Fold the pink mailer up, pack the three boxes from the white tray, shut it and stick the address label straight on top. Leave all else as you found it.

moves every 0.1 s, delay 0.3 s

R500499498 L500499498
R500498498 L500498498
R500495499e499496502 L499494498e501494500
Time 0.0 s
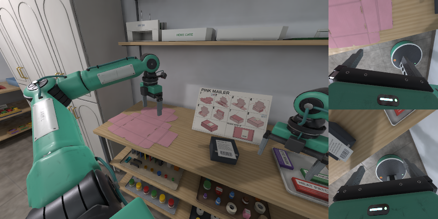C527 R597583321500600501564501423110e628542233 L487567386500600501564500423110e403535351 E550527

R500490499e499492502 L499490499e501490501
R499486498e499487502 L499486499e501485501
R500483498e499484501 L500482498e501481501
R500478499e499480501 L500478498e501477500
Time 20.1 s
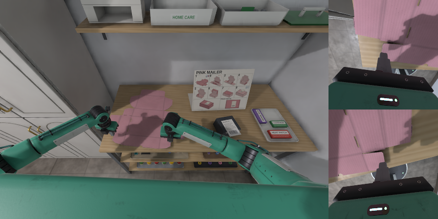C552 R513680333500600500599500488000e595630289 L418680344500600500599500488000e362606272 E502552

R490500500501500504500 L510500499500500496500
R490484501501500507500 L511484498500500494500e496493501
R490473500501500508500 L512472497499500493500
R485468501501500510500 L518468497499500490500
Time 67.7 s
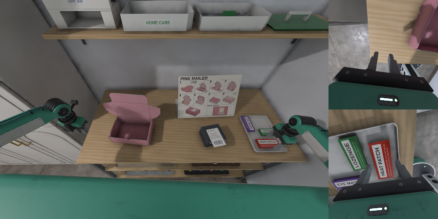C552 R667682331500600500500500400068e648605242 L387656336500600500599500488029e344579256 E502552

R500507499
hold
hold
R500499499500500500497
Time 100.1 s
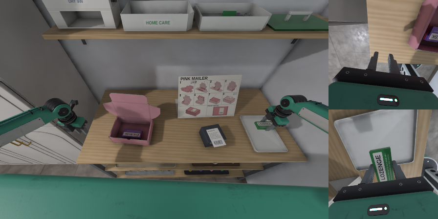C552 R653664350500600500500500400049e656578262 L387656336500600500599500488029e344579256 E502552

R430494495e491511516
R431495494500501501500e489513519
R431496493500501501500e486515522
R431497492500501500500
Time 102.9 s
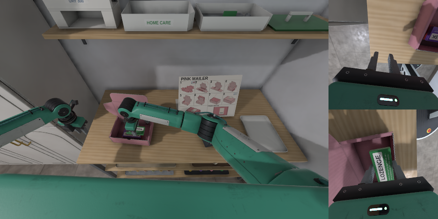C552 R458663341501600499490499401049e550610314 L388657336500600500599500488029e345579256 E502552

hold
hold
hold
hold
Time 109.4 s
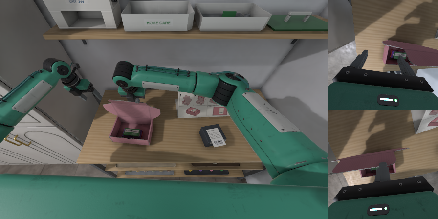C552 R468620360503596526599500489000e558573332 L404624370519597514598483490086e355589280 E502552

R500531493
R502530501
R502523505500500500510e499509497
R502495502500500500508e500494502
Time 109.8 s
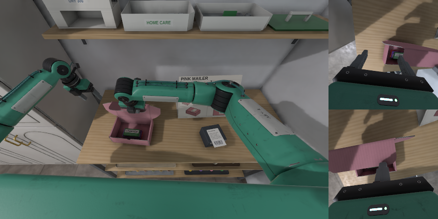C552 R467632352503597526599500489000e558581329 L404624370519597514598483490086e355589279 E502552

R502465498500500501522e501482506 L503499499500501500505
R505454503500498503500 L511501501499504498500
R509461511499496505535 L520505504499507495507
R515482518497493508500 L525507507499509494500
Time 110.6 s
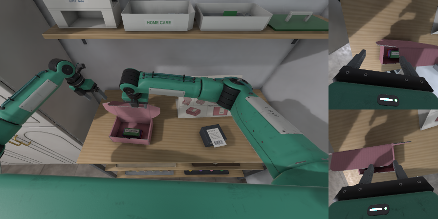C552 R470625358495597524600507495055e566578331 L410626372525596511595477481096e359592283 E502552

R520510517496490512500 L521506505499508495500
R513506511498494508500 L513503503500505497500
L506500500
hold
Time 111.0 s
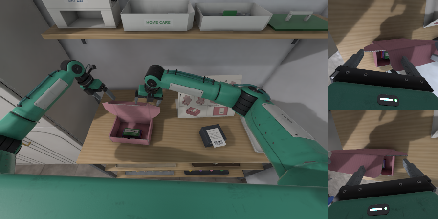C552 R479630366472595514596527511107e582585326 L420629375534594505590469469107e364597288 E502552

R500499498500500500500
L500499499500500500500
R502499499
hold
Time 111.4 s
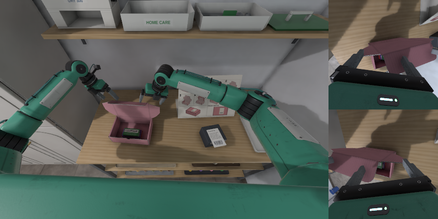C552 R482631369465593511593534515107e586588324 L424630376537593503587466465107e367598290 E502552

hold
R500498498
R500498497 L500498498
hold
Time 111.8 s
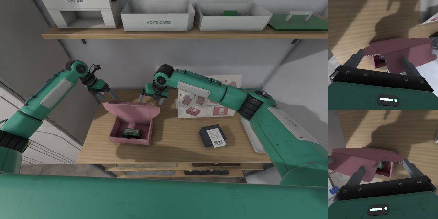C552 R483631369464593511593534515107e587588324 L424630376537593503587466465107e367598290 E502552

hold
hold
R499500505 L500500502500498500500
R497503510500500501500 L498502505500497499500
R497509508e493501501 L498508504
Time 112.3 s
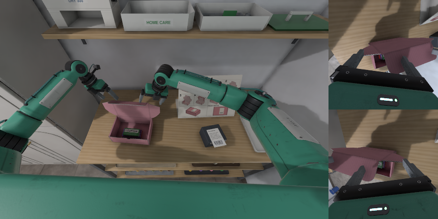C552 R482631369464593511593534515107e587588324 L423630376537593503587466465107e367598290 E502552

R499515501 L499514500500499500500
R501517498500501500500 L501518498
R502518496500503500500 L501517497500497500500
R502515494500509500500 L501512494500490500500
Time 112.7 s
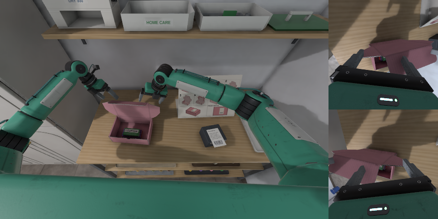C552 R481633372464593510593535515107e585588325 L423632377538592504588465468107e367599290 E502552

R501510492501515499495 L500508492500484501496
R500507492500516498500 L501506491500484501500
R501507493499514498497 L501506493500486501500
R501507495499513498500 L502506494500487501500
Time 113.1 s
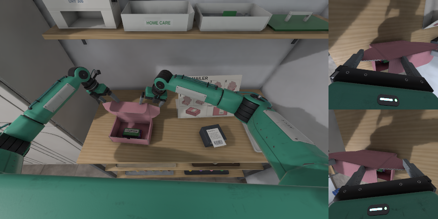C552 R481639372463592513593536510107e585592324 L422638377538592506590464474107e367601288 E502552

R501507495499513498494 L502506494500487501493
R499507494499514498500 L504506493499487501500
R499507494499515499493e494504500 L503506493499486501493
R498507494499515499500 L504506493499485500500
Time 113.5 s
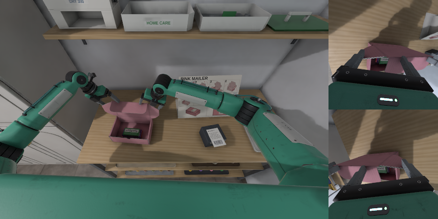C552 R480639369465591521592537491101e586594323 L422638375538591515593463493103e364602283 E502552

R499508495499515500491 L504507493498485500491
R497507495499513501500 L506506493499488498500
R497508496500511503490 L505507494500490497490
R495507496501510504500 L507506494500490496500e497502491
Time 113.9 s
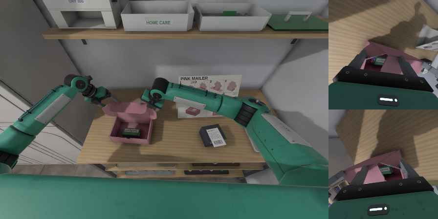C552 R479639367467590528588540473091e585596322 L423638372537590522591460510091e362603278 E502552

R496507496501509504491 L506506494500491495491
R495507496502505505500 L507506495501495493500
R497507497503501507491 L506507496502499492492
R495507497504498508500 L507506495503502491500
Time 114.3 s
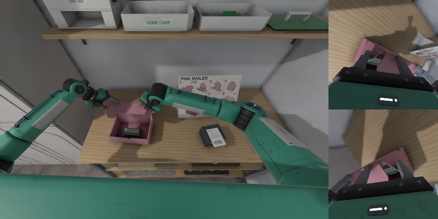C552 R476639366465587536579548461075e584600320 L425638370540587529585453523074e360603274 E502552

R497507497504497508497e510509491 L506506495503503491496
R496507495503492507500e511504493 L506506493501508493500
R496507492501486505497e512499496 L505507491499514494500
R496508490500483505500e512497498 L505507489499517495497
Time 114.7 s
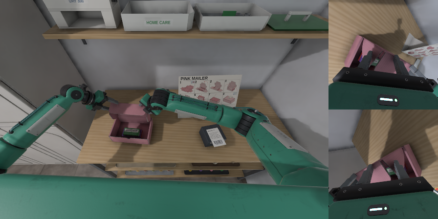C552 R474639364456579542572559463059e587605317 L427638369551579534577441523060e358604267 E502552

R496509489499483505500 L505507489499518495500
R496510488498483503500 L505509487498518496500
R496511486497483501500 L505510486496517498500
R496512486496484501500 L505511485496517499503
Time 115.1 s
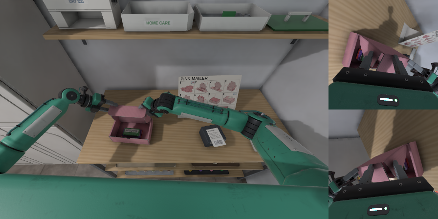C552 R473640362441572537570568478056e594606314 L428639365564572526573432509055e358605265 E502552

R495512486495484501505 L505511485496517499506
R495512486495484500500 L506512485496516500500
R495511487496485498500 L505511486496516502508
R496511487496485497500 L505511485496515503500
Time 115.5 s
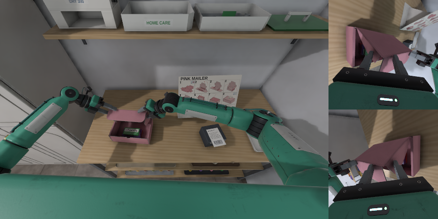C552 R472642356431570519570571493056e597603315 L428641360571570507570429494056e360607268 E502552

R497510486497485497504e488497506 L504510486497515504504
R498511487498487497500e488497506 L504510486499513504500
R498511488499489496503e487499505 L503511488500511504500
R498512488500490495500 L502512488501510504500
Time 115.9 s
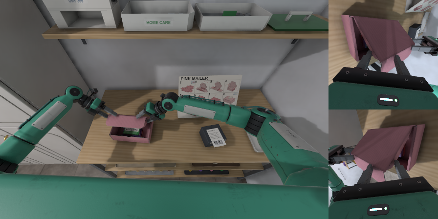C552 R471647350430572499572570504062e595601316 L428646354569572487569430483064e362607272 E502552

R498511489501491495497 L502511489502510504500
R498507493 L503506492501506503500
L503501496
hold
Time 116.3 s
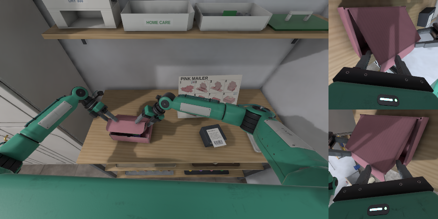C552 R470652345436576486574565516070e591600317 L428651349560576476570435471068e364608274 E502552

R500500498
hold
hold
L499496501502490507510
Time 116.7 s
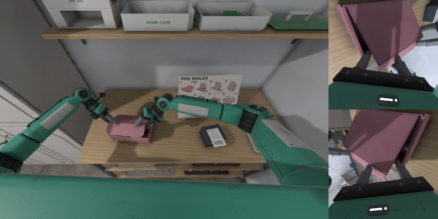C552 R470653344439577484575563519068e590600318 L428653347557578474571437467068e364608274 E502552

L496493504504480515520
L495493509506478520500
L496498515506480521511
L502508528505488520500
L508517538503496518511
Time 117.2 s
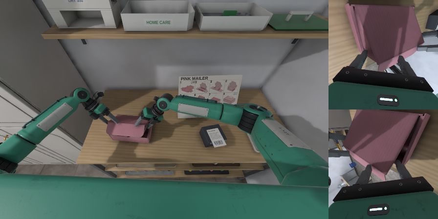C552 R470653344439577484575563519068e589600318 L427652348551584483581446477088e361605272 E502552

L512525540501500513500
R501500500500501498510 L511528535501500507500
R504499501501511491500 L506522517501500503500
R507497501502521483507 L502512501
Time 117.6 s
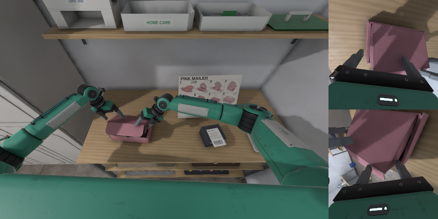C552 R470653344439577484575564519068e589600318 L428655360526596497596474491110e366606281 E502552

R506492498504524480500 L500505494
R502486495505521480491
R492478489508514481500
R482475482511507482460
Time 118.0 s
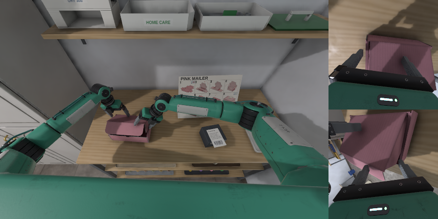C552 R471653344447585494584553507083e588596320 L430664368520598498598480491110e374610287 E502552

R474485475513504480500e437475514
R472499472514504479460e426481507
R474512475513503481460
R480518480511502485479
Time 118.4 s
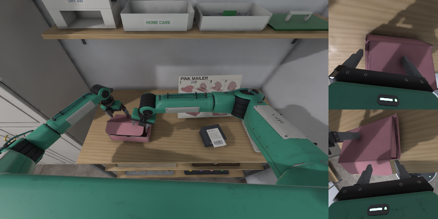C552 R468645340473595514596528492053e575585327 L430664368520598498598480491110e373610287 E502552

R490513488506501491500
R498504495
R502500499500500500500
hold
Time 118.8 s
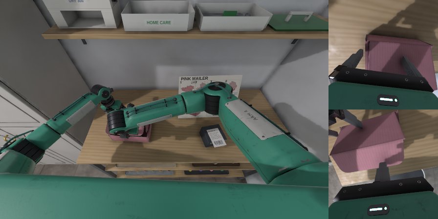C552 R457649330501595532600503490000e547581328 L431665368520598498597479491110e374611287 E502552

R501500499
R499504502500498500500 L500500498500499500500
R498510506500497500500 L500500497500497500500
R499514508
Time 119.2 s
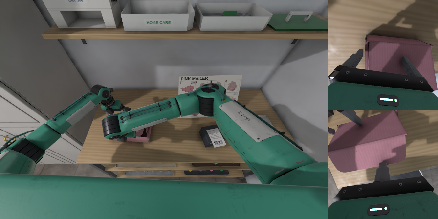C552 R456650329504594534599500490000e544581327 L430665368520598498598480491110e374611287 E502552

R501516509500499500500
R502516512
R502514514e500503499 L501500499
R502509516
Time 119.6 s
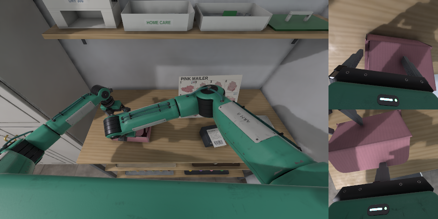C552 R455654332503594534600500493000e543583327 L430665368521598499598479494110e374611287 E502552

R502507516 L501500498
R502514510 L501504496
R502521501 L501509493
R500517493 L500512492
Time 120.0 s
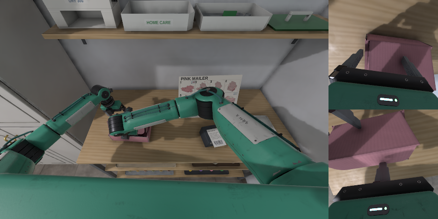C552 R456660338503594533600499493000e544585326 L430665368521598499598479494110e374611287 E502552

R500510490 L500511493
R500504492
hold
L501502498
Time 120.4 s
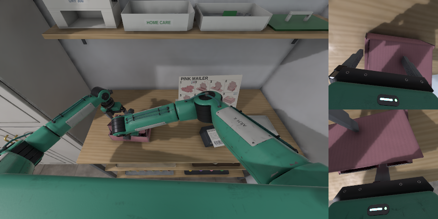C552 R456667339503594533600499493000e543589325 L430667366521598499598479494110e373612285 E502552

hold
R502498498
R502492486501500501500e500496502 L501504498
R506486474501501502510e506495503 L501507497
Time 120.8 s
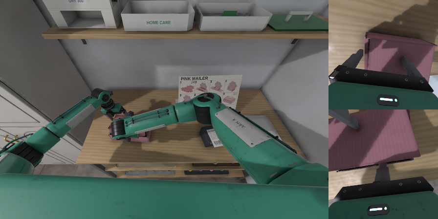C552 R455668337503594533600500493000e543590324 L430668366521598499598479494110e373612285 E502552

R524485473501502508507e533498507 L501508497
R544487481501503515500e565502508 L501509497
R558488488500504519504e584503504 L501510498
R561488491500505520506e590503495 L501509499
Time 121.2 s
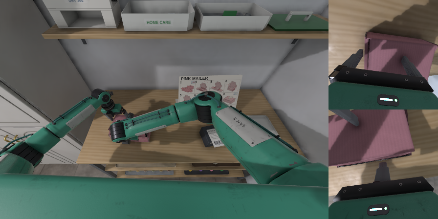C552 R456666332502594534600501493008e544589325 L430669365521598499597479494110e373612284 E502552

R560488492501505520500e591503485 L501507499
R559488491501505520503e592504474 L500503499
R559489491501505519500e592503463 L500489499
R560491492501505520503e592500451 L501476499500499502482
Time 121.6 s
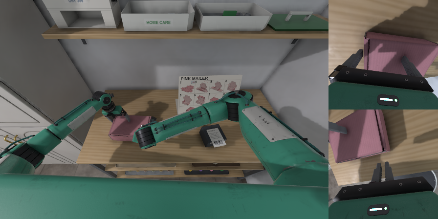C552 R477661326480591536596526488010e576589326 L430673365521598498598479493110e374613284 E502552

R561493492501505520500e589497439 L505467501501499504500
R561495491501505520503e583494428 L510467500501500506460
R561498492501505520500e573490421 L515466501500500508467
R559502493501505520503e560488419 L518468502500500509460
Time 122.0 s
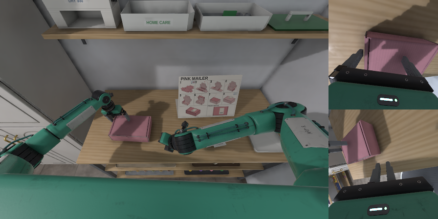C552 R503656322457581540583553482016e616590310 L430669364520598499598480494102e373612284 E502552

R551505494501504517500e543490429 L516473502501500508467
R541505495501503513500e528493442 L512479502501500507500
R535505496501503512504e519496450 L510482501500500506500
R529505496501503510500e513499457 L507486501500500505500
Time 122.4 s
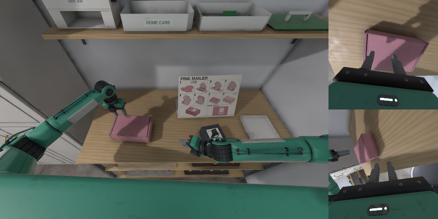C552 R528655319439565545563575477022e647587278 L435655365510600500599490494038e375609291 E502552

R522504496501502507500e507503466
R517502497501501506500
R515502498501501505500
R515503497500502505500
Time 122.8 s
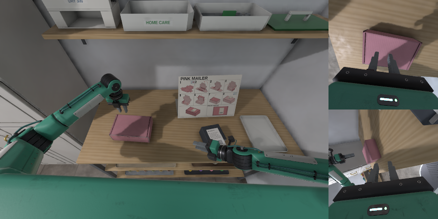C552 R544658318430553548547585476026e656584255 L440647366500600500600500494026e379607297 E502552

R516503497500502505500
R517503497501502505500
R519503498501502506503
R525504497501502509500e495509468
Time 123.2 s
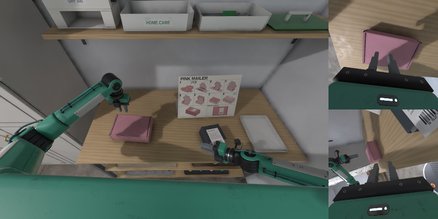C552 R551659317427547550540588476026e657588242 L440647366500600500600500494026e379607298 E502552

R530504496501503510500e496505472
R533504496501503511503e497502476
R540506495501503513500
R551508495501504516500
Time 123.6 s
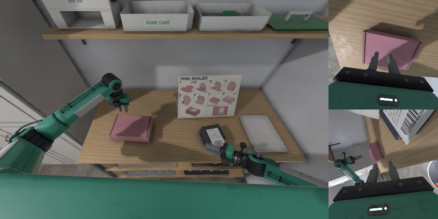C552 R560661316424539552531592475029e655592227 L440647366500600500600500494026e379607298 E502552

R544507495501504513500
R521503497501502507500
hold
hold
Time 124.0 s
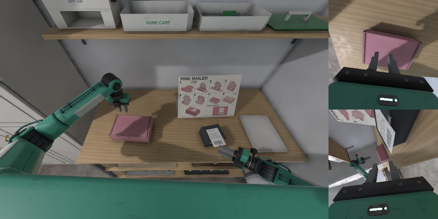C552 R578664314420523556511596475032e654593217 L440647367500600500600500494026e379607298 E502552

hold
hold
hold
R498499499 L499499499
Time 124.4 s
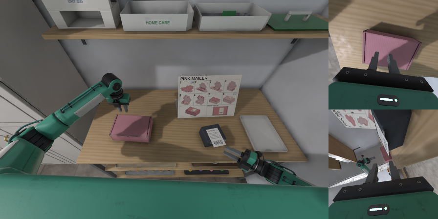C552 R583665313420518557505597476032e653594216 L440647367500600500600500494026e379607298 E502552

R497499499
hold
hold
hold
R501509507500501500500
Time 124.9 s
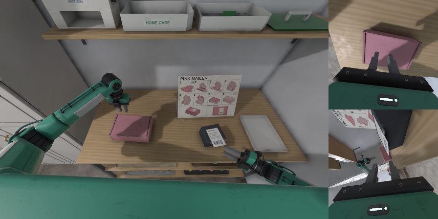C552 R583665313420518557505597476032e653594216 L440647367500600500600500494026e379607298 E502552

R502518515
R500516518 L499500499
R498509518
R497504516
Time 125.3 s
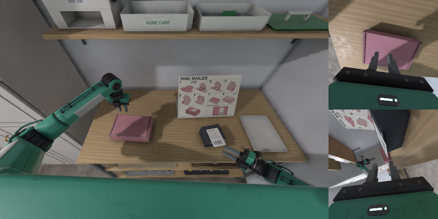C552 R583668315420518558505597476032e652595217 L440647367500600500600500494026e379607298 E502552

R497501514
hold
R499499502
hold
